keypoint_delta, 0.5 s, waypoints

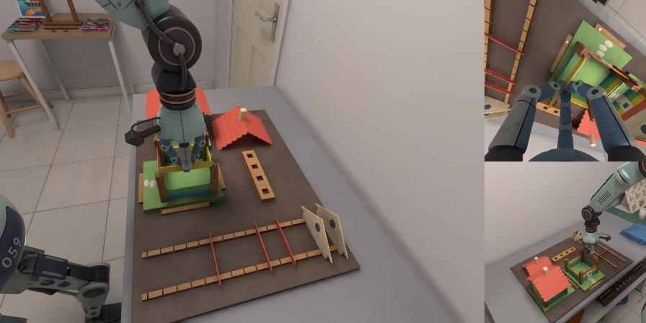R -91 378 371, 0 100 -1, -27 1 96, 0, tips 0 -8 146, 4 4 146, -6 4 146. Base. Camera 1320, 6 70 71, 100 -8 0

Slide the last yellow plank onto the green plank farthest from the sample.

R501507501509500473492501528t500524484i473482476m526483476
